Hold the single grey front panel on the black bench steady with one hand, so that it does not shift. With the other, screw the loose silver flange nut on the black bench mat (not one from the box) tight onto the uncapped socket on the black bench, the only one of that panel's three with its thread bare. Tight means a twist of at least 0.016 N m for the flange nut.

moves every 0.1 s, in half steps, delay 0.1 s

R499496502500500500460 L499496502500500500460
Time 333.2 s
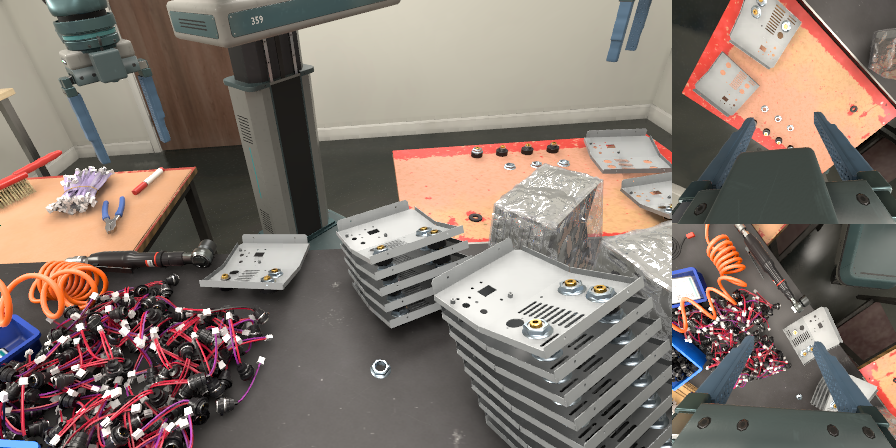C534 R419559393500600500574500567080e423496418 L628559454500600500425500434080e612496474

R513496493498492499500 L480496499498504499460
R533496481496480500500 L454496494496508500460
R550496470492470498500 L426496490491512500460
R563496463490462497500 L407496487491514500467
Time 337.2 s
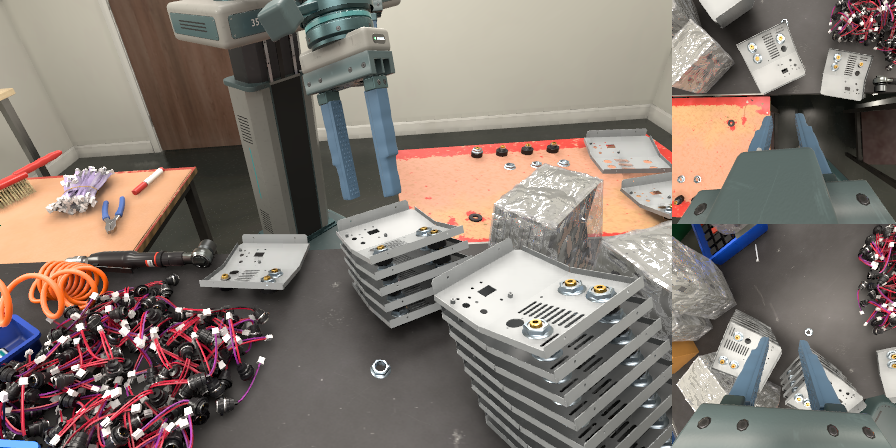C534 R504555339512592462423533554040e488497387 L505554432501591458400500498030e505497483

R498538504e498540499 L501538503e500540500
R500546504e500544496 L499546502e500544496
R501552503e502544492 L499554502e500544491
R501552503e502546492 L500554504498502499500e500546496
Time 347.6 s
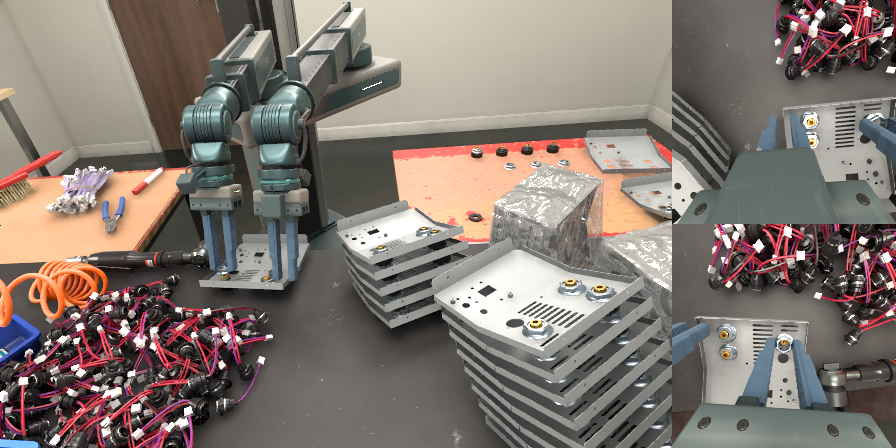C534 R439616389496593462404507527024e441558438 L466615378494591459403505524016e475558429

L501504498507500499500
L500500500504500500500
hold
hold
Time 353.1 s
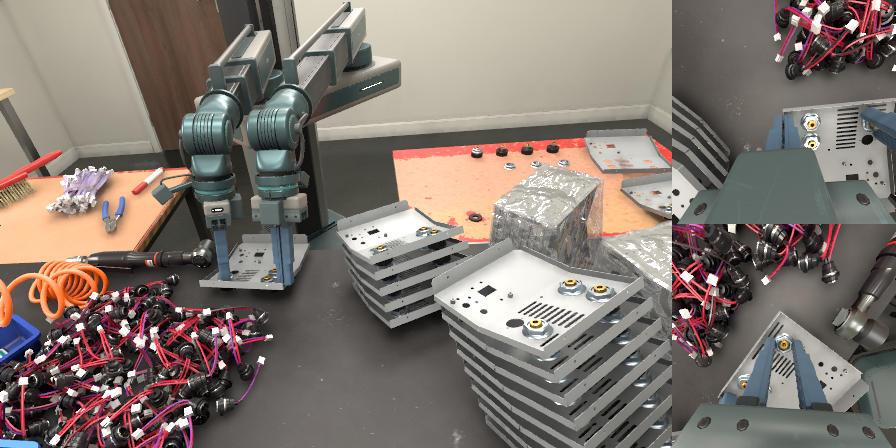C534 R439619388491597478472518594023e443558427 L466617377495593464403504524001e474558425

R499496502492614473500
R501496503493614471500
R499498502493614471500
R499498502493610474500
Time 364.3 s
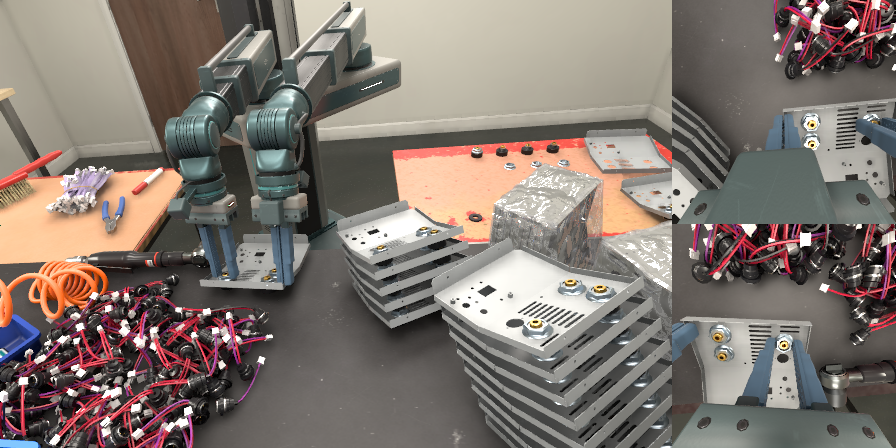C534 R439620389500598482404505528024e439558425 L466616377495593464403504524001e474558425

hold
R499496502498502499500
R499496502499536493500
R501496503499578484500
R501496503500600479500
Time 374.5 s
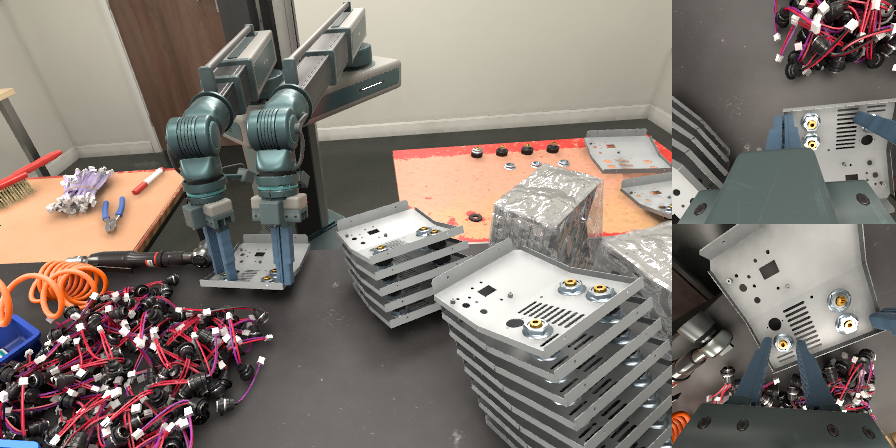C534 R439620389500598482578489438033e439558425 L466616377495593464403504524001e474558425

R501496503500394521500
R501496503500392521500
R499496502500392521500
R499496502500392521500
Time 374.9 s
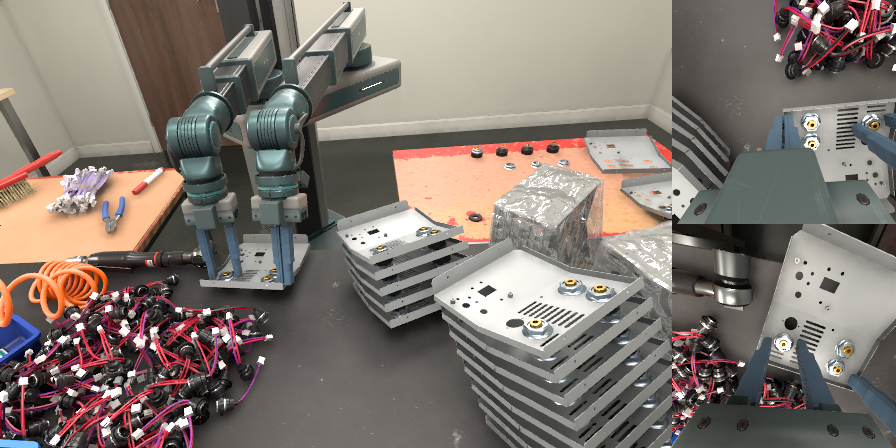C534 R439620389500598481599502511033e439558425 L466616377495593464403504524001e474558425

R501496503500394521500
R501496503500394521500
R501496503500394521500
R499496502500392521500
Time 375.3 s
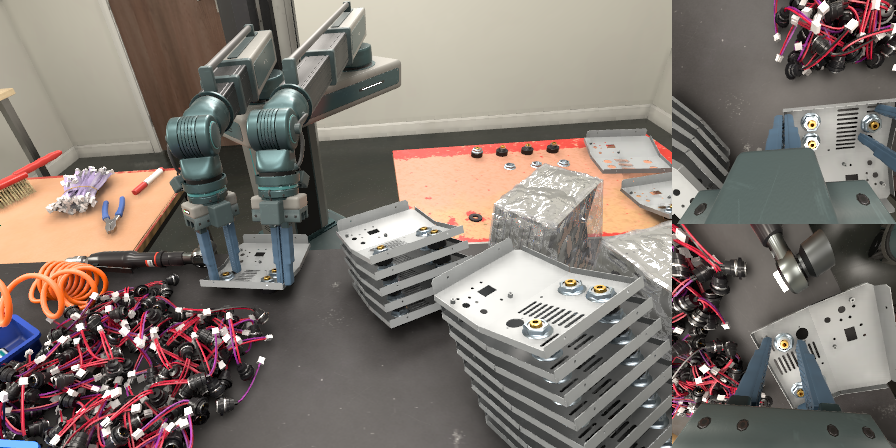C534 R439620389500598482561515578033e439558425 L466616377495593464403504524001e474558425

R499496502500392521500
R499496502500394521500
R501496503500392521500
R501496503500392521500
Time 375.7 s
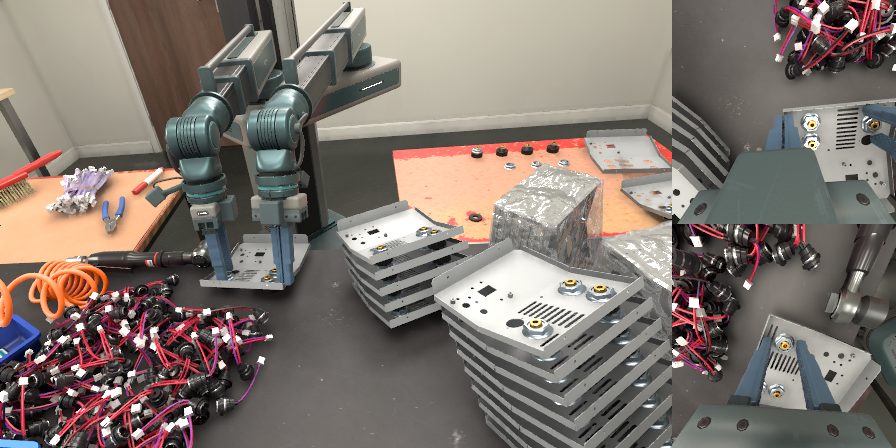C534 R439620389500598482485518597033e439558425 L466616377495593464403504524001e474558425

R501496503500392521500
R501496503500392521500
R499496502500394521500
R499496502500410518488
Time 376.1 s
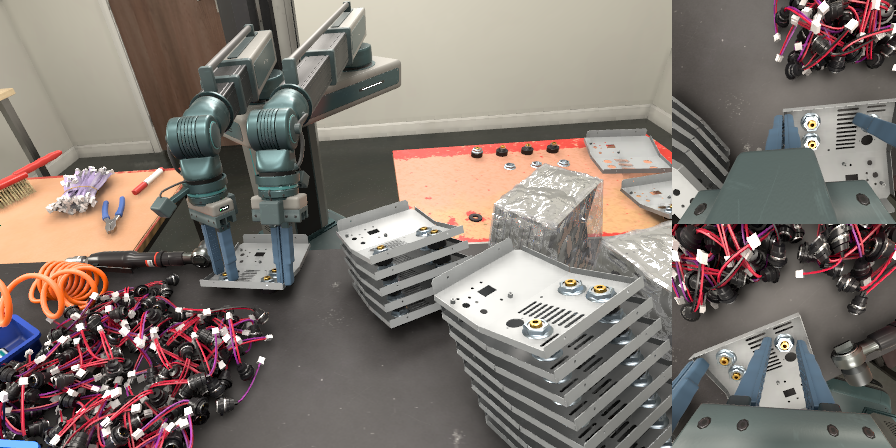C534 R439620389500598482418510557033e439558425 L466616377495593464403504524001e474558425

R499496502500450509500
R501496503
hold
hold
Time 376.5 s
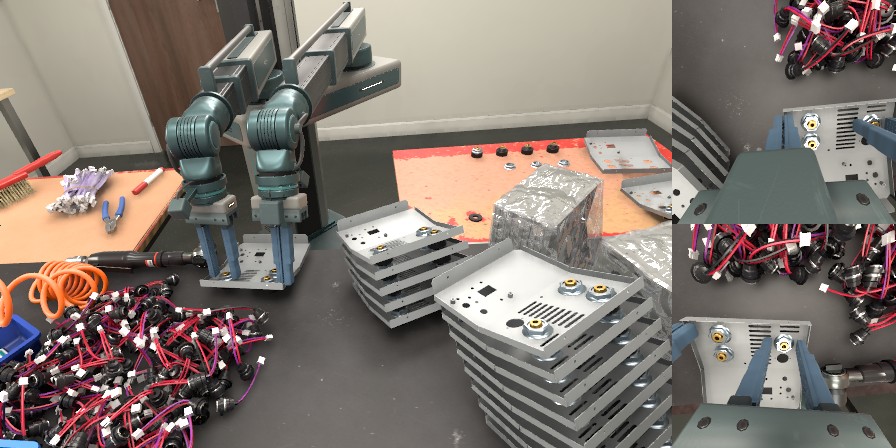C534 R439620389500598482404505528024e439558425 L466616377495593464403504524001e474558425

R501496503500500500496
R501496503499518497500
R501496503499560488500
R501496503499596481500
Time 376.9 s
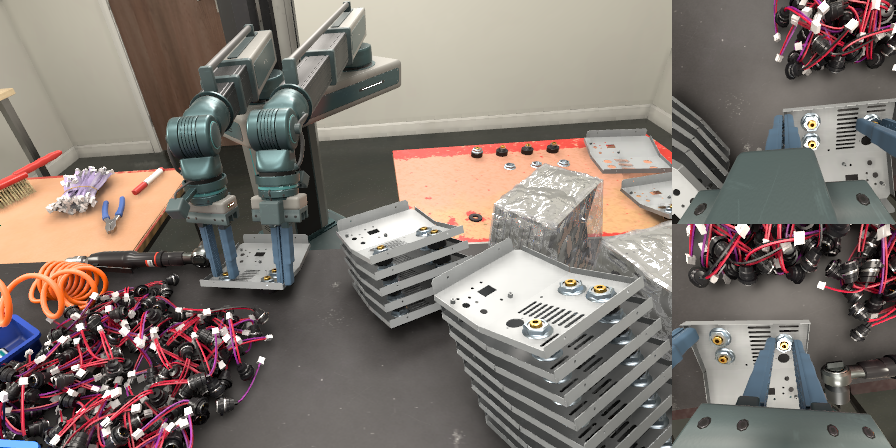C534 R439620389499598482408507538023e439558425 L466617377495593464403504524001e474558425

R500496500500608479500
R500496500500610479500
R500496500498614478500
R501496503498612478500
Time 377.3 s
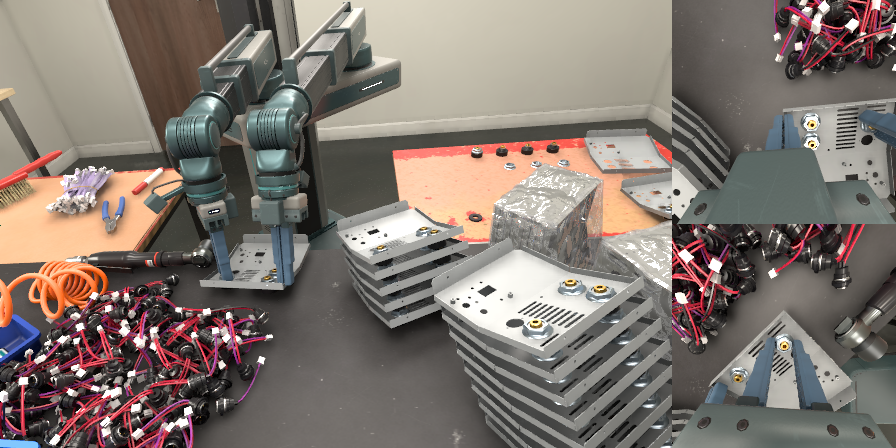C534 R439620389500598482464517592024e439558425 L466616377495593464403504524001e474558425

R501496503500612479500
R501496503499600481500
R501496503499572486500
R501496503500548491500
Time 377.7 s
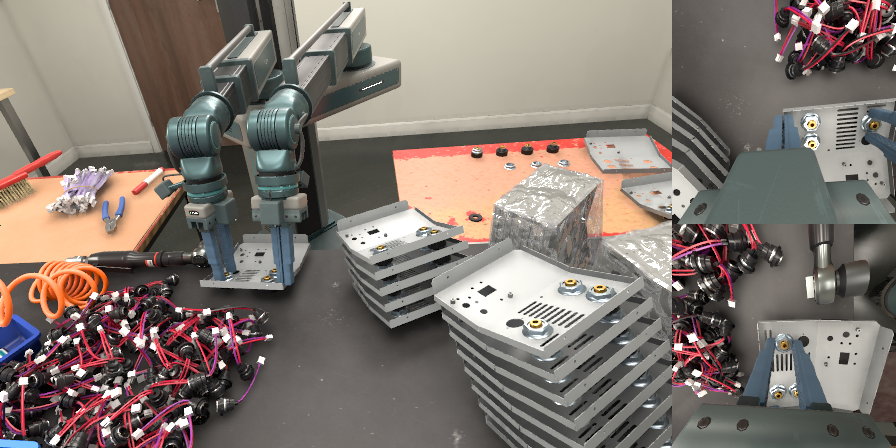C534 R439620389499598481540518590023e440558426 L466617377495593464403504524001e474558425

R502496501500538491500
R500496500499536493500
R500496500499536493500
R502496501500548491500
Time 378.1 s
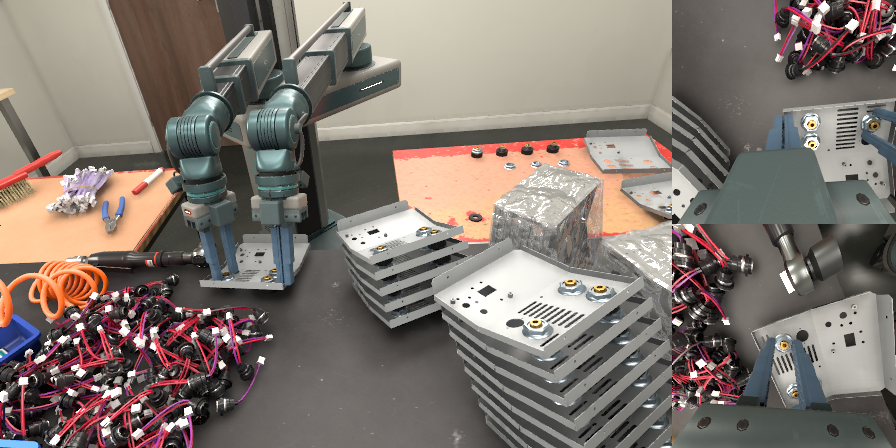C534 R439620389500598482565514575023e439558426 L466616377495593464403504524001e474558425

R502496501499576486500
R502496501498586483500
R501496503499560488500
R500496504501468507500
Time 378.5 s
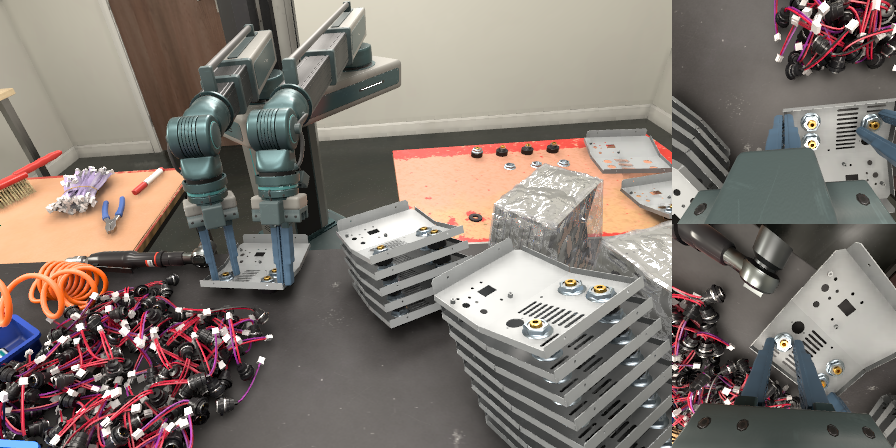C534 R439620388499598481594507533026e440558425 L466616377495593464403504524001e474558425

R501496503
R500496500501478503494 L499496502
hold
hold
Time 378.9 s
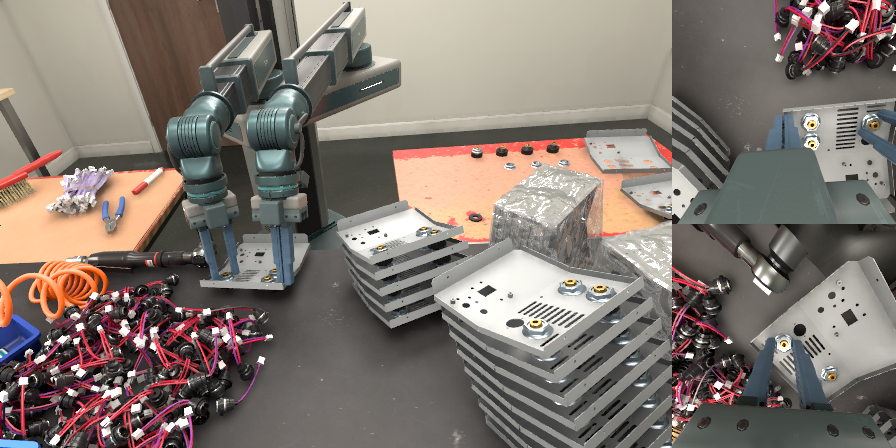C534 R439620389499598482586510550023e439558425 L466616377495593464403504524001e474558424

R501496503
hold
R501496503500500500500 L501496503
hold
R501496503500500500511 L501496503500500500514
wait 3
R499496502
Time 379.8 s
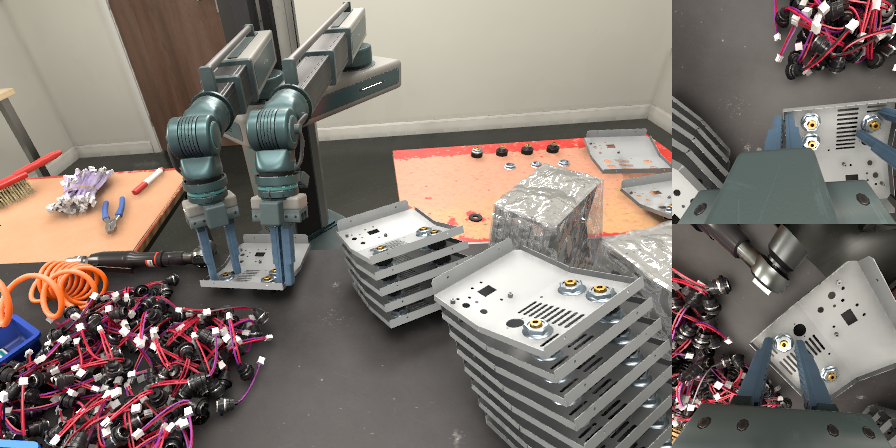C534 R439620389499598482586510550034e440558425 L466617377495593464403505524011e474558424

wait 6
L499496502
hold
hold
hold
R501494503 L499492502
R501484503e500488500 L499482502e500488500
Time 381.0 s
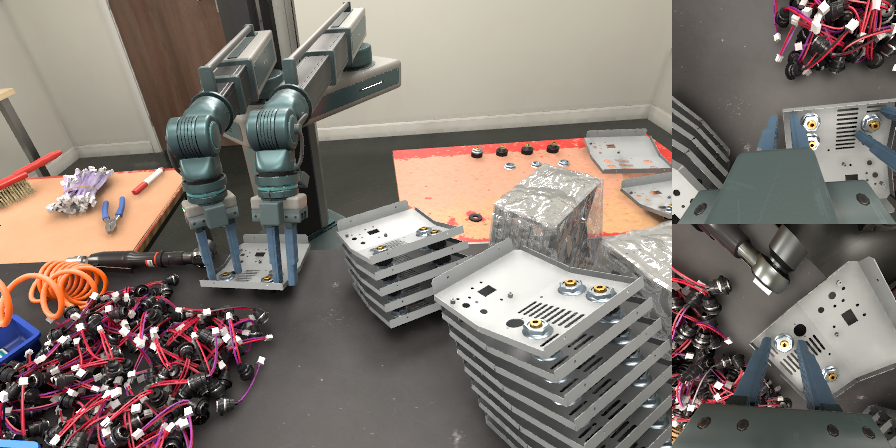C534 R439620389499598482586510550034e439558425 L466617377495593464403504524015e474558424

R501468503e500472500 L501466503e500472500
R501452503e500460500 L501452503e501460503
R499440502e500454504 L501440503e501454507
R499436502e500454504 L501436503e500454509
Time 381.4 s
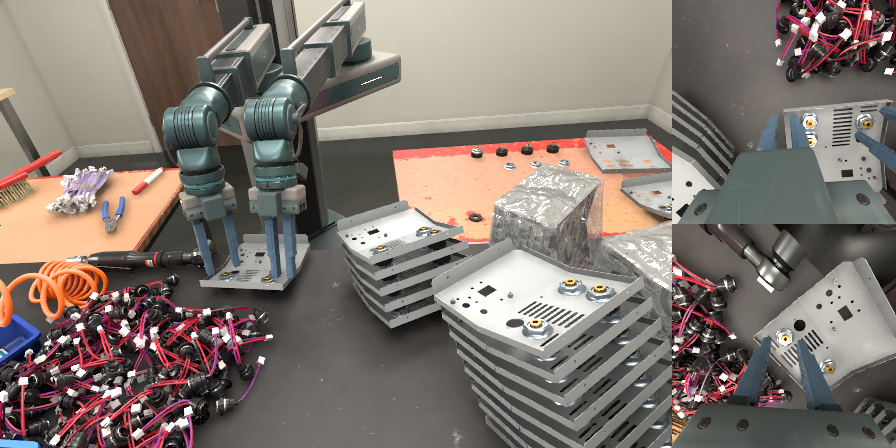C534 R439614389499598482586510550034e440552425 L466611377495593464403504524015e474552425

R499440502e501456503 L499440502e500456504
R501438503e500456500 L500440500e499456502
R501440503e500456500 L499440502e499456502
R501446503e499456497 L501448503e499456497
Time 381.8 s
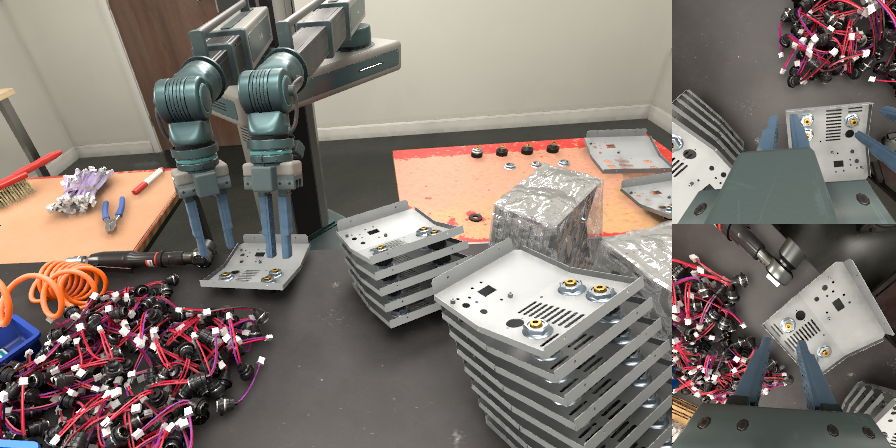C534 R439604389499598481586511550034e439542426 L466601377495593463403505524015e474542425

R501462503e499464493 L501462503e499464493
hold
hold
hold
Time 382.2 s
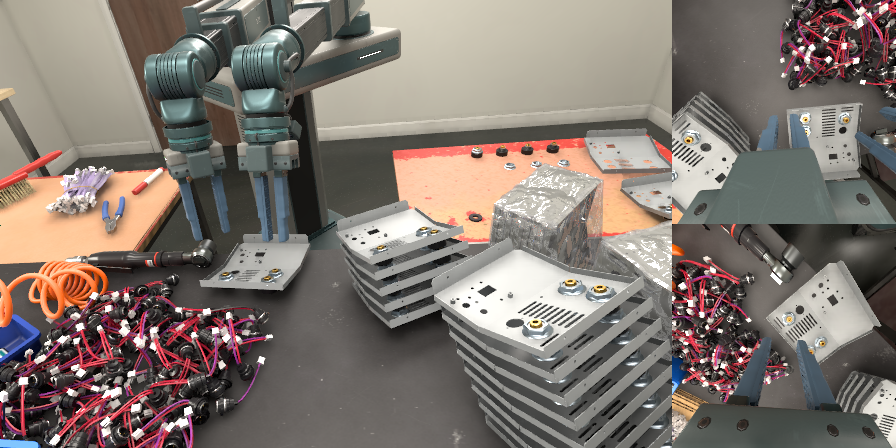C534 R439597389499598482586510550034e440535425 L466594377495593464403504524015e474535424

hold
R499496502
hold
hold
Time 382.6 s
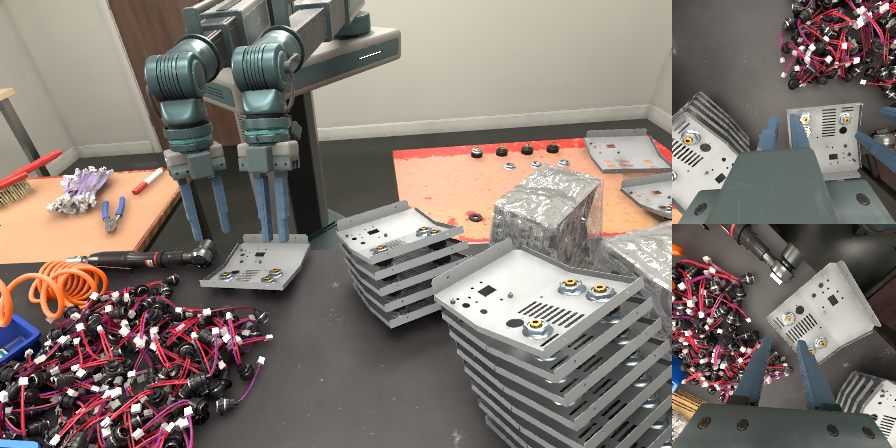C534 R439597389499598482586510550034e439535425 L466594377495593464403504524015e474535424

hold
hold
hold
hold
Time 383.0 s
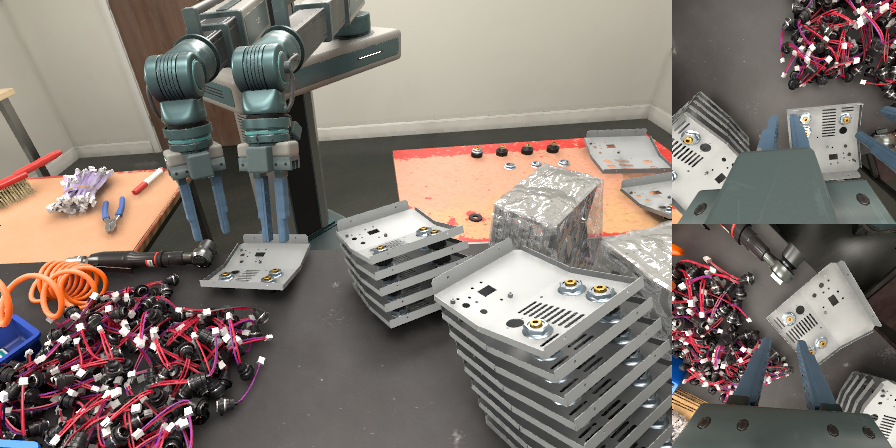C534 R439597389499598482586510550034e439535425 L466594377495593464403504524015e474535424

done
